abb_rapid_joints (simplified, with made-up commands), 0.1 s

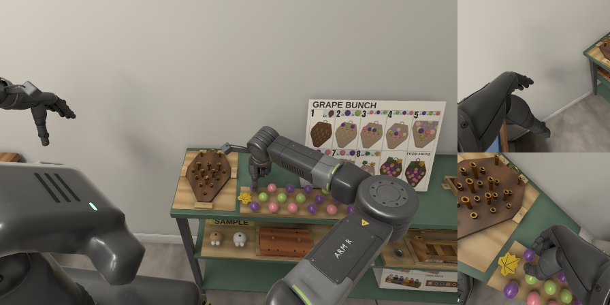R joints 107 47 -105 99 82 -69 50, 514 -215 49, -31 -2 -95, 95 6 -31, 23, tips 15 21 124, 15 73 125, 6 44 74, -10 40 66, -21 39 60. L joints -11 121 37 106 103 -66 36, 466 332 290, 0 0 -100, -100 0 0, 96, tips 15 12 123, 21 -106 124, 4 -106 125, -13 -107 122, -28 -104 102. Torso joints 239. Base. Camera -26 -205 714, 71 10 -70, 11 -99 -2
T_ROB_R: MoveAbsJ [106.5,47.3,-105.4,99.2,81.7,-69.3,50.5], v10, fine, tool0;
T_ROB_R: g_MoveTo 22.6;
T_ROB_R: Set_thumb [15.3,20.7,124.4];
T_ROB_R: Set_index [15.3,72.8,125.3];
T_ROB_R: Set_middle [6.1,43.9,74.0];
T_ROB_R: Set_ring [-9.8,39.8,66.2];
T_ROB_R: Set_little [-21.5,39.2,60.0];
T_ROB_L: MoveAbsJ [-11.0,121.4,37.5,106.1,103.4,-66.4,36.1], v10, fine, tool0;
T_ROB_L: g_MoveTo 96.0;
T_ROB_L: Set_thumb [15.0,12.0,123.1];
T_ROB_L: Set_index [21.1,-105.6,124.2];
T_ROB_L: Set_middle [4.0,-106.2,125.3];
T_ROB_L: Set_ring [-12.6,-106.9,121.5];
T_ROB_L: Set_little [-28.2,-104.4,102.2];
Set_torso [239.3];
Set_base [0.0,0.0,0.0];

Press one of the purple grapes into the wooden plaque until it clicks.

T_ROB_R: MoveAbsJ [105.6,47.4,-105.6,99.4,80.8,-68.6,50.9], v80, fine, tool0;
T_ROB_R: g_MoveTo 11.9;
T_ROB_R: Set_thumb [15.3,26.7,124.4];
T_ROB_R: Set_index [15.3,66.2,125.3];
T_ROB_R: Set_middle [6.0,44.1,74.1];
T_ROB_R: Set_ring [-10.2,40.2,65.6];
T_ROB_R: Set_little [-21.1,39.0,59.2];
Set_base [0.1,0.0,0.0];
